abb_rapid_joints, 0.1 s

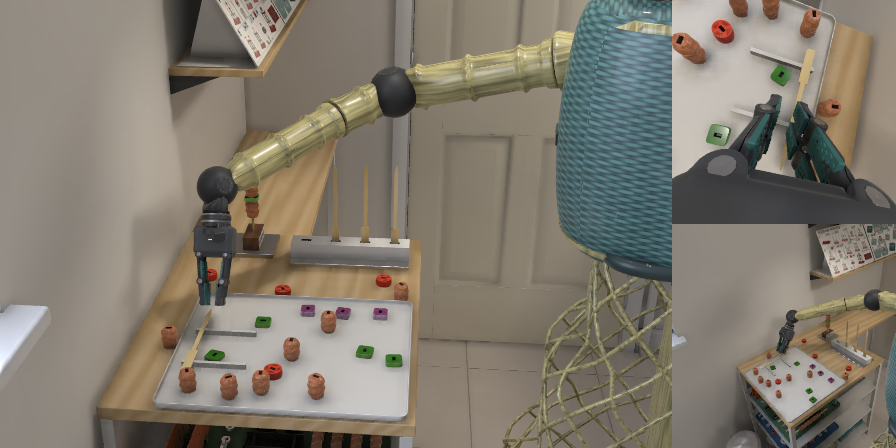R joints 76 7 84 59 107 57 -56, 861 211 94, -9 49 -86, 99 15 -1, 19. Torso joints 820. Base. Camera 213 1756 1049, 22 -88 -43, -97 -24 0
MoveAbsJ [75.7,7.5,83.9,58.9,107.4,57.1,-55.8], vmax, fine, tool0;
g_MoveTo 19.0;
Set_torso [819.6];
Set_base [0.0,0.0,0.0];

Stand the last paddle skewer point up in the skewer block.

MoveAbsJ [72.3,4.9,88.6,52.9,111.0,55.1,-62.7], vmax, fine, tool0;
g_MoveTo 18.5;
